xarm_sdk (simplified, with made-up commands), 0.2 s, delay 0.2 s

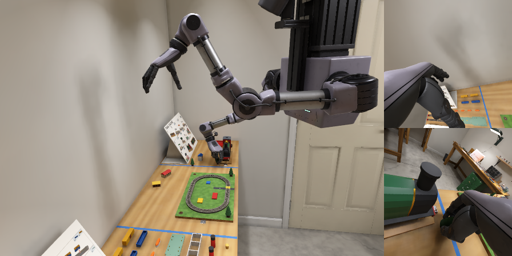R 237 -570 896, 0 0 -100, -35 94 0, 15, tips 15 31 124, 22 61 125, 5 62 125, -11 40 61, -27 38 56. L 623 -33 1485, 0 0 -100, -100 0 0, 96, tips 15 12 123, 26 -105 124, 5 -106 125, -16 -106 122, -40 -102 103. Base. Camera 721 843 1606, -21 -93 -30, -97 23 -5
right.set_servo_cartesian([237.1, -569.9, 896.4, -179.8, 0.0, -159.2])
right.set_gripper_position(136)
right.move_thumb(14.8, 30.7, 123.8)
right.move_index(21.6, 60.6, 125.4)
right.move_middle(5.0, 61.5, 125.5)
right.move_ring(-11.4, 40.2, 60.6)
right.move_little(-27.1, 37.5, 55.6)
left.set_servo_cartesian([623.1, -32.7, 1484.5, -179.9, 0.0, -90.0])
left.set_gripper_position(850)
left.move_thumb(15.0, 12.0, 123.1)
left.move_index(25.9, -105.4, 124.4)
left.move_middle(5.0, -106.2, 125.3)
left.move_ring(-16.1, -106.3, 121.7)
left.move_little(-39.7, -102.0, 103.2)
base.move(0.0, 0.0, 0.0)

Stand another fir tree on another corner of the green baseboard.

right.set_servo_cartesian([276.7, -519.4, 930.8, -179.9, 0.0, -164.5])
right.set_gripper_position(8)
right.move_thumb(15.2, 36.9, 122.2)
right.move_index(21.7, 58.2, 124.4)
right.move_middle(5.0, 57.6, 123.8)
right.move_ring(-11.4, 41.2, 58.2)
right.move_little(-27.1, 38.0, 53.8)
